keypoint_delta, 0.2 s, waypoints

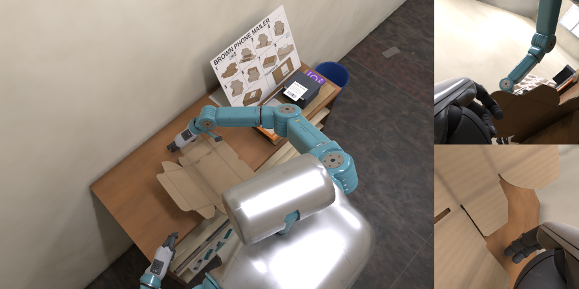R -214 1204 655, -21 92 33, -84 0 -54, 94, tips 15 -10 123, 21 99 126, 4 99 126. L -209 1137 238, 25 68 69, -23 73 -64, 30, tips 16 -16 107, 16 -78 108, 6 -44 74. Base. Camera 1223, -5 88 47, 100 6 0

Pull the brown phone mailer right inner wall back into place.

R501500501493500496502499499t500501500i500501500m500500500 L499500500502496503500503497t500500500i500500500m499500500 B500500500
